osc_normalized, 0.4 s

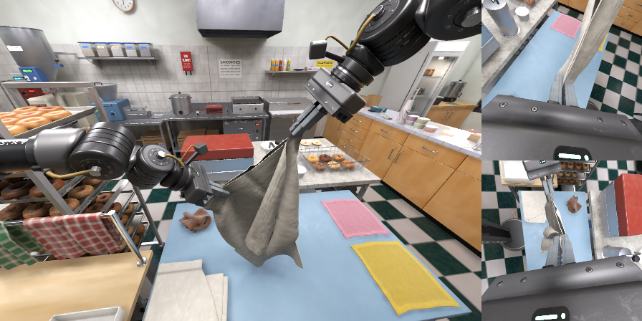R 461 -217 1526, 28 46 -84, 95 1 32, 4. L 493 -39 1335, 19 -73 -66, -98 -19 -8, 3. Base. Head -11 32. Camera 139 -17 1661, 83 -17 -52, -20 -98 0

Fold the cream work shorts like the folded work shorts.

[-0.010, -0.144, -0.146, 0.204, 0.037, 0.065, 1.00, 0.006, 0.114, 0.229, 0.233, -0.039, -0.016, 1.00, 0.000, 0.000, 0.000, 0.000, 0.000]
